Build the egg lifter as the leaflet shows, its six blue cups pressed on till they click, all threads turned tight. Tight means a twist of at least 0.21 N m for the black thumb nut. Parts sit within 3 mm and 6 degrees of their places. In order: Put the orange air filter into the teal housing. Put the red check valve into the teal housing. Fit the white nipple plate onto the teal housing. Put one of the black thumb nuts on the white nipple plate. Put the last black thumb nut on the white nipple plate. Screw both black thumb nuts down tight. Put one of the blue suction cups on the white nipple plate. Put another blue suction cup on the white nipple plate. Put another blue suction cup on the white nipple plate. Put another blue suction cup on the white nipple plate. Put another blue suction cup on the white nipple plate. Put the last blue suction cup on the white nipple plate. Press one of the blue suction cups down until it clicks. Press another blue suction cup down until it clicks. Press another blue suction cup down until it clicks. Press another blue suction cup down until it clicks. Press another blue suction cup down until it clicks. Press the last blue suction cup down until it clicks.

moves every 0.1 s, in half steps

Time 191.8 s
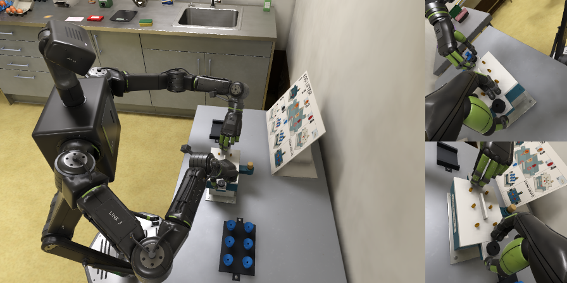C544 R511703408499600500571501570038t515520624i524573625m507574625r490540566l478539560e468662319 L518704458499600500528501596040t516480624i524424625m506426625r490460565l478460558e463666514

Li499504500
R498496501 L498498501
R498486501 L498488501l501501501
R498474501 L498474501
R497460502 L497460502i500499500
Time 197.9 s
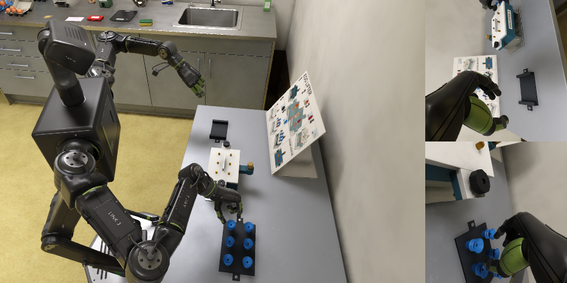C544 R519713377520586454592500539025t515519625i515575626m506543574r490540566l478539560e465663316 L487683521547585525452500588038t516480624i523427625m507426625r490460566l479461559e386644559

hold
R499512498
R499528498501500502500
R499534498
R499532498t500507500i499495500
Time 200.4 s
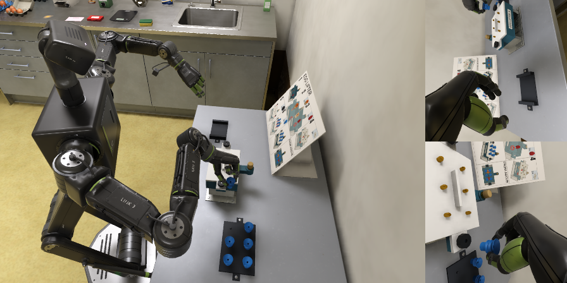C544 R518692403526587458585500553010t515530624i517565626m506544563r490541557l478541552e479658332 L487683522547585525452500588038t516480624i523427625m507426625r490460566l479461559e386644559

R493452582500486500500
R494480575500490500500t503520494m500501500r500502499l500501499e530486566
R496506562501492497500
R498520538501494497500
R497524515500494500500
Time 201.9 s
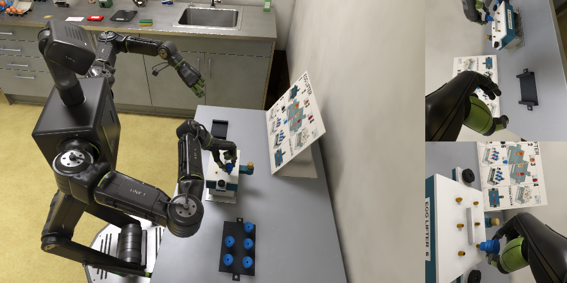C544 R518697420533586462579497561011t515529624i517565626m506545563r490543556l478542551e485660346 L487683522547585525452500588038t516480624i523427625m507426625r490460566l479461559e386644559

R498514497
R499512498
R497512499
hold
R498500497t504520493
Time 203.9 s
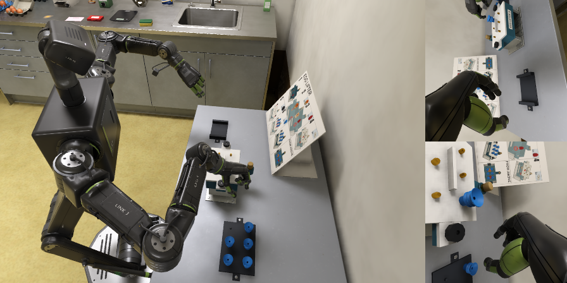C544 R528700393532586461579498561025t515519624i516576626m506543573r490540565l478540558e474658325 L487683521547585525452500588038t516480624i523427625m507426625r490460566l479461559e386644559

R530542410
R527544421l501500501
R520544434500500500500
R514538455l500499501
R508526473
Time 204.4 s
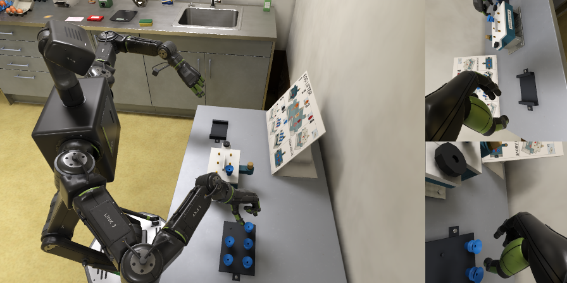C544 R534712376531587461579500561026t515519624i516576626m506543574r490541566l479539559e463661313 L487683521547585525452500588038t516480624i523427625m507426625r490460566l479461559e386644559

R503512489498500501500
hold
R497498499
hold
R497502499
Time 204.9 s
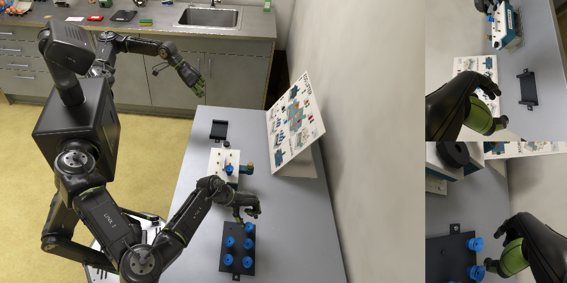C544 R534713375530586460579501561026t515519624i516576626m506543574r490541566l478539560e462661313 L487683521547585525452500588038t516480624i523427625m507426625r490460566l479461559e386644559

R498514501502500499500
R499528503
R500534500
R500534500t500505500i499494499e503508505
R497528499
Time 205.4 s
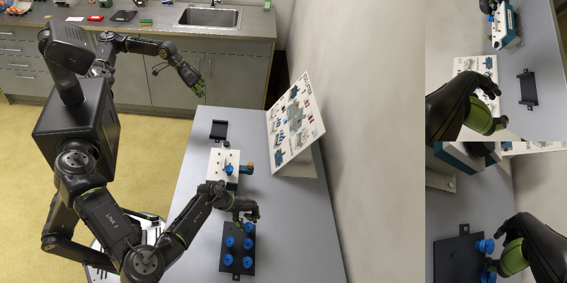C544 R535720375530587461579500561024t515519624i515574626m506543574r490541566l478539560e463664314 L487683521547585525452500588038t516480624i523427625m507426625r490460566l479461559e386644559

R497520499i500495500
R497514499t500504500i500496500
R499508498i500496500
R499504498t500504500i500495500
Rt500504500i500496500
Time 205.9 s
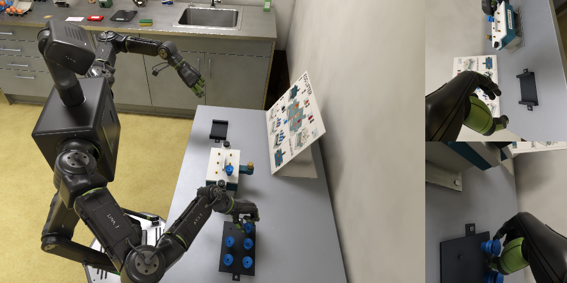C544 R535724375531587461579500561014t515526624i515567625m506543574r490541566l478539560e463665315 L487683521547585525452500588038t516480624i523427625m507426625r490460566l479461559e386644559

Rt500504500i500495500
Ri500496499
Rt501510497i502488496m500500498r500500498l501501498
Rt502518494i503481493m500500497r500500497
R500492500t502521493i503480493m500500497r500500497l501501497
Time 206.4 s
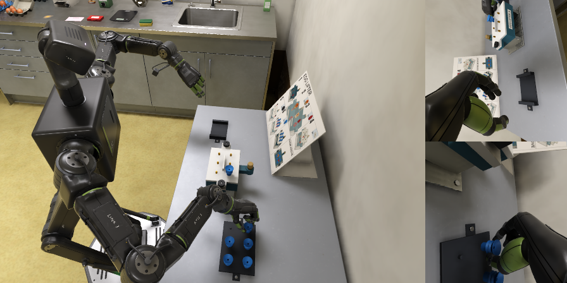C544 R535724375531587461579500561011t515528624i515564625m506543572r490541564l479540558e463665315 L487683521547585525452500588038t516480624i523427625m507426625r490460566l479461559e386644559

R504470507t502521493m500500497r500500497
R508444518m500500497r500500497l500500498
R508434543m500500497r500500497l500500498
R509434569m500500497r500500497l500500498
R505436582e552484556
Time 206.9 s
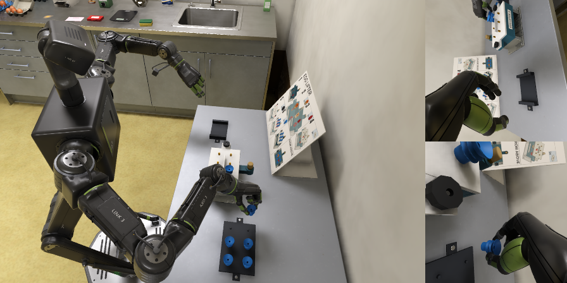C544 R537710387531587461579500561010t515529624i515564625m506543567r490540560l479540554e469662320 L487683521547585525452500588038t516480624i523427625m507426625r490460566l479461559e386644559

R498440586m500500497r500501497l500501498e551484563
R491444585e548484565
R486448586e544482567
R483452588m500501498r499501498l500501498
R476456589
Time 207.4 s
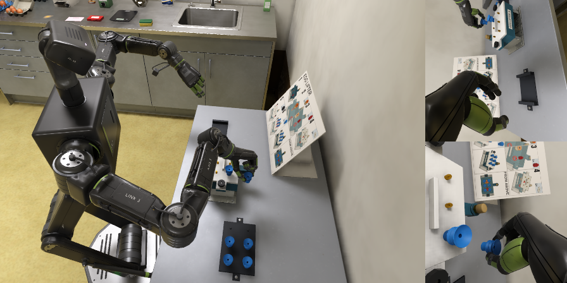C544 R535697409531587461579500561010t515529624i515564625m507544564r490542557l478541552e482658339 L487683522547585525452500588038t516480624i523427625m507426625r490460566l479461559e386645559

R468462587
R459468582
R451484569
R450496551
R457504529e506498531
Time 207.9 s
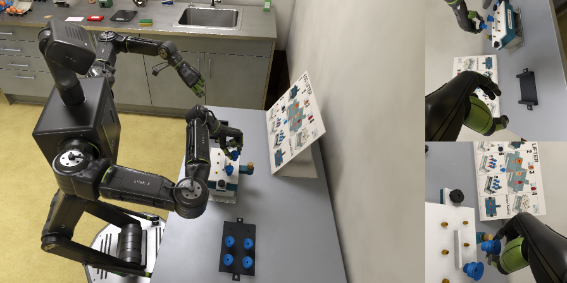C544 R522691431531587461579500561011t515529624i515564625m507544563r490542556l478542551e488656357 L487683522547585525452500588038t516480624i523427625m507426625r490460566l479461559e386645559

R467508511
R482506501
hold
hold
hold
R501508497501500502500
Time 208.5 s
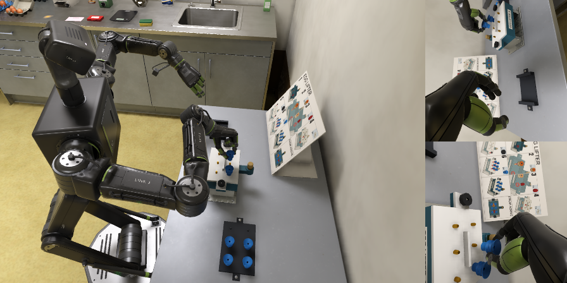C544 R519692432531587461579500561011t515529624i515564625m507544563r490542556l478542551e488656359 L487683522547585525452500588038t516480624i523427625m507426625r490460566l479461559e386645559

R501518497502500503500
R501520497
R500518496
R498516497
R496514497
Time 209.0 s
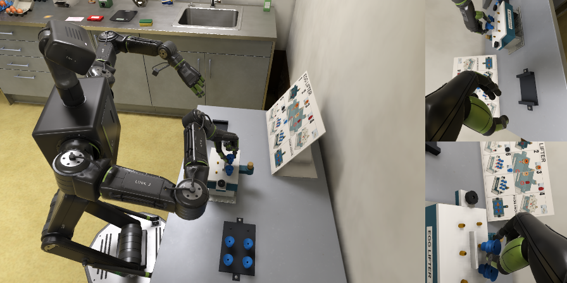C544 R520697432529587461579501561011t515529624i515564625m507544563r490542556l478542551e488659358 L487683522547585525452500588038t516480624i523427625m507426625r490460566l479461559e386645559

R497512499
R499510498
hold
hold
hold
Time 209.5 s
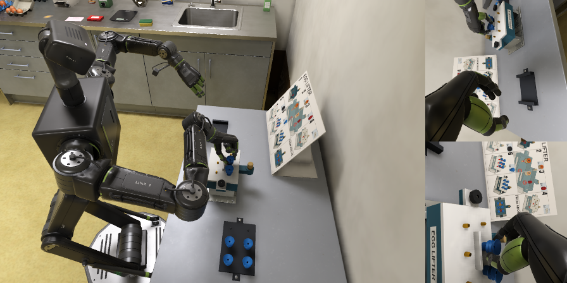C544 R520700432529587461579501561011t515529624i515564625m507544563r490542556l478542551e487661358 L487683522547585525452500588038t516480624i523427625m507426625r490460566l479461559e386645559

Rt501510497i502490497
R499498498t499500500i500499500
Rt500498500i500502500
Rt500496500i500504500
R499496498t501495500i500506500m500499503r500499502l500499501
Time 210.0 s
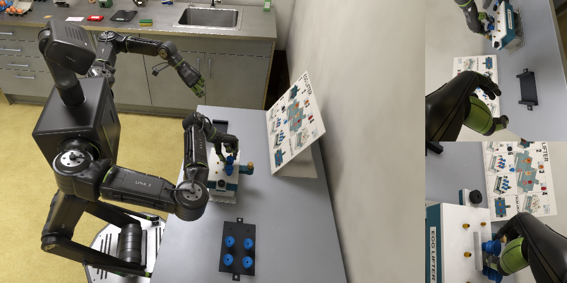C544 R520700432529587461579501561016t515525624i515568625m507544563r490542556l478542551e487661358 L487683522547585525452500588038t516480624i523427625m507426625r490460566l479461559e386645559

R498492497t500498500i500503500m500499505r500498503
R497468490t500494500i500506500m500499507r500499506l501498505
R497448479500496500500m500500506l501499504
R497452449500494500500m500500505r500500503
R495466418500492500500m500500504r500500502l500500502e481478417
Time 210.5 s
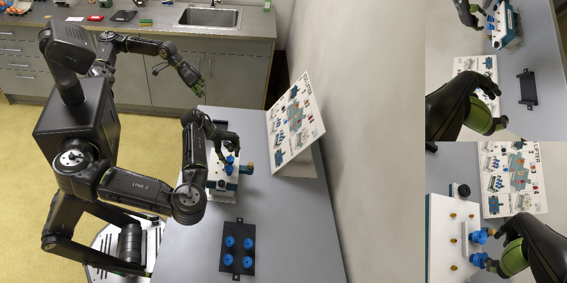C544 R520691424531587462577501564025t515518624i515575625m507543572r490540562l478540556e487657353 L487683522547585525452501588038t516480624i523427625m507426625r490460566l479461559e386645559

R494484400500490500500r500500502
R494496398500490500500r500500502l500500502
R493506401500492500500r500500502
R494514403500492500500r500500502l501500502
R494520403500492500500
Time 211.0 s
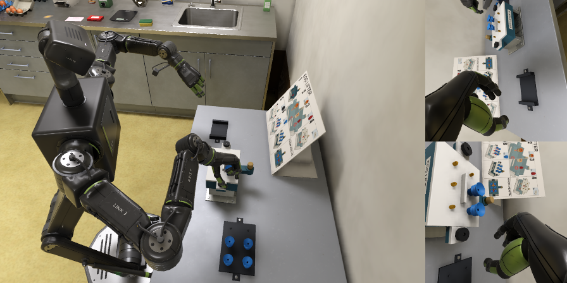C544 R518692397534587465571500571026t515518624i515575625m507543574r490540565l478540559e474656324 L487683521547585525452500588038t516480624i523427625m507426625r490460566l479461559e386644559

R494524403500492500500e421496411
R495528404500490500500l500499501e414488415
R495534404500490500500
R495542409499492498500
R495548418499492498500
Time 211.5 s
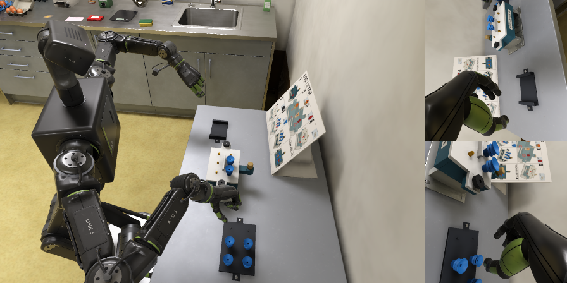C544 R517702372538587468565500576026t515518624i515575625m507543574r490540566l478539560e450654303 L487683521547585525452500588038t516480624i523427625m507426625r490460566l479461559e386645559

R496550431500492500500
R496548447500494500500
R496538468500496500500
R497526483500496500500
R499514494
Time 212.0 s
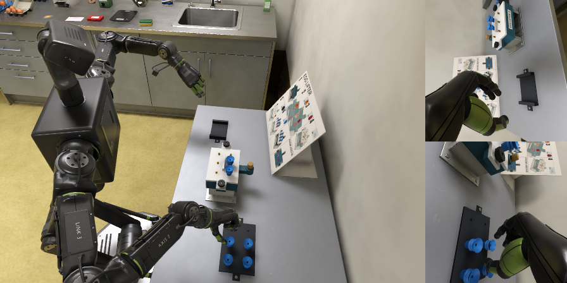C544 R517713361539587470560500580026t515518624i515575625m507543574r490540566l478539560e439654297 L487683521547585525452500588038t516480624i523427625m507426625r490460566l479461559e386645559

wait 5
R498496501
hold
hold
R498498501
hold
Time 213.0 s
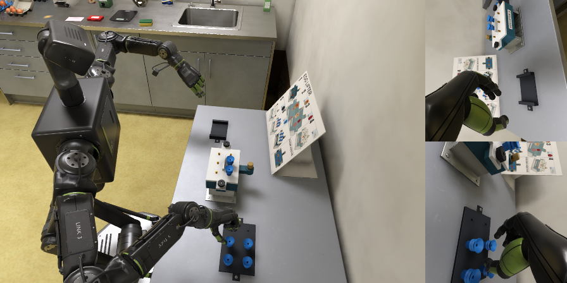C544 R517713362539587470561500580026t515518624i515575625m507543574r490540566l478539560e439654298 L487683521547585525452500588038t516480624i523427625m507426625r490460566l479461559e386645559

R500500500
R500514500
R498528501
R497534499
R499534498t500504500i500496500
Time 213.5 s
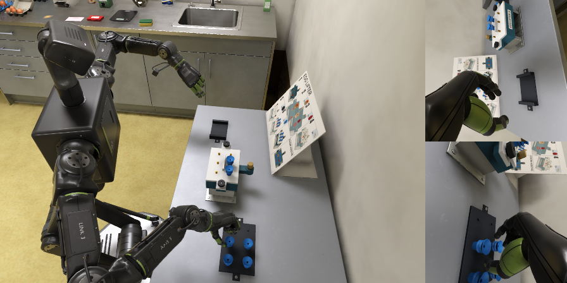C544 R517719362539587470561500580026t515518624i515575625m507543574r490540566l478539560e440656298 L487683521547585525452500588038t516480624i523427625m507426625r490460566l479461559e386645559

R499528498
R497522499t500504500i500496500
R497514499t500504500i500496500
R498508501i500496500
Rt500503500i500496500
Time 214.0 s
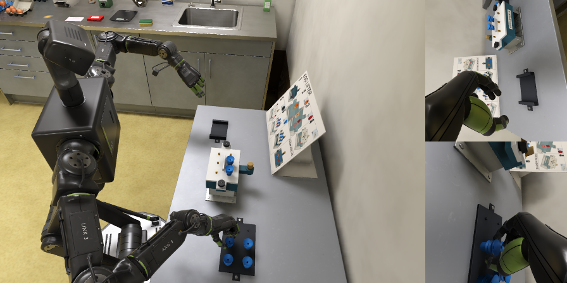C544 R517724362539587470561500580016t515524624i515568625m507543574r490540566l478539560e441658299 L487683521547585525452500588038t516480624i523427625m507426625r490460566l479461559e386645559

R499500498t500503500i500496500
Rt500503500i500496500
Rt500503500i500496500
Rt500499500i499500500
Rt501507498i501493498m500500499r500500499l501501499
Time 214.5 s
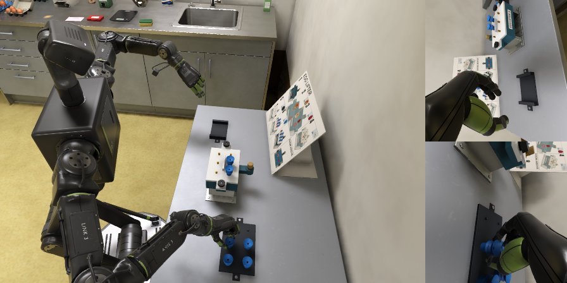C544 R517724362539587470561500580013t515526624i515566625m507543574r490540566l478539560e441658299 L487683521547585525452500588038t516480624i523427625m507426625r490460566l479461559e386645559

R497492499t501515496i502485495m500500497r500500497l501500497
R499466503499502498500t502521494i504480493l501500497
R499436510m500500497r500500497l501500497
R499418531502504499500m500500497r500500497l501500497
R500414553500508500500m500500497
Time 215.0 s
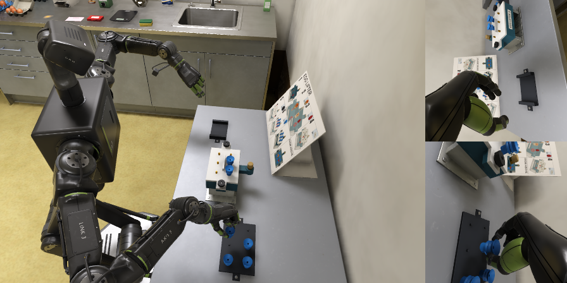C544 R517712365540586469562499578010t515528624i517564625m507543570r490540562l479539556e442655299 L487683521547585525452500588038t516480624i523427625m507426625r490460566l479461559e386645559

R502422570500508500500m500500497r500500497l500500498e561498532
R504432580500508500500m500500497l500500498e577496544
R503442588500508500500m500500497r500501497l500501498
R502448593500508500500
R503452595500508500500m500501497r500501498l500501499
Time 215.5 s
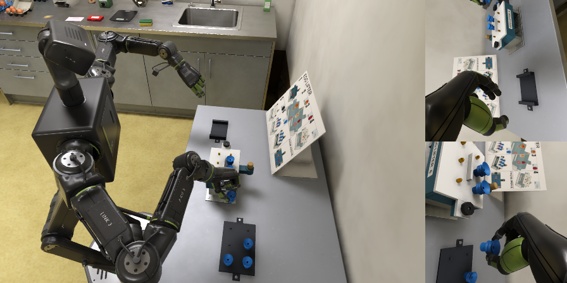C544 R518693390537587466569499573010t515528624i517564625m507543565r490541558l479540552e463656312 L487683521547585525452500588038t516480624i523427625m507426625r490460566l479461559e386645559

R504458597500508500500
R503464599500508500500
R503470599499508498500t503519494m500501499r500501499l500501499
R504476601499508498500e558488607
R502482602500508500500e547486613
